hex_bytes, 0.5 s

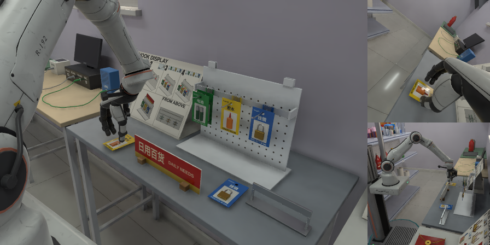R -245 493 931, 0 100 0, -69 0 72, 51, tips 21 31 176, 33 102 178, 9 103 178, -14 57 94, -30 55 84. Base. Camera 542, 1 43 90, 100 -1 0

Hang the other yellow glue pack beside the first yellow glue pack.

8067F48CF800800800A04800800800800800800800800800800800800800800800800800800
